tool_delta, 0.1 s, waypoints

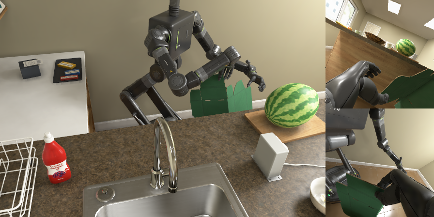R 340 775 1375, -17 99 3, 29 2 96, 0, tips 15 39 124, 21 50 125, 5 51 125, -12 49 121, -28 49 110. L 637 966 1594, -51 29 -81, -74 32 59, 64, tips 15 -9 125, 21 -88 126, 4 -88 126, -12 -87 121, -27 -90 109. Base. Camera 1740, 1 59 81, 100 -2 0

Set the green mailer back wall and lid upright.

R506500479500500500500t503534483i498477488m500497499r501494497l500500500 L500500501500500500499t500502500i500502500m500501500r500500500l500501500 B500500500
